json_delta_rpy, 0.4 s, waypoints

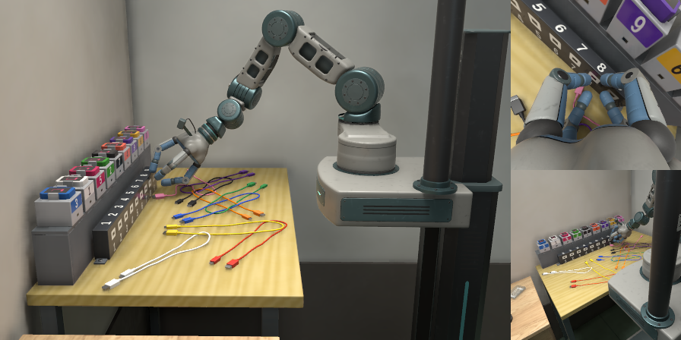R 599 -167 62, 74 31 -60, 20 -95 -25, 28, tips 0 -24 157, 24 0 157, 0 23 157, -23 0 157. Base. Camera 267 1257 479, 5 -96 -27, -100 -5 0

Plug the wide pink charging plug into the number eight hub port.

{"arm": {"position": {"x": -37.2, "y": -0.3, "z": 30.4}, "rotation": {"roll": 0.0, "pitch": -0.1, "yaw": 0.1}, "grip": 0.17, "thumb": {"thumb_x": 0.0, "thumb_y": 1.3, "thumb_z": 0.0}, "index": {"index_x": -1.5, "index_y": 0.0, "index_z": 0.0}, "middle": {"middle_x": 0.0, "middle_y": -0.5, "middle_z": 0.0}, "ring": {"ring_x": 1.0, "ring_y": 0.0, "ring_z": 0.0}}, "base": {"forward": 0.1, "left": 0.0, "turn_left": 0.0}}
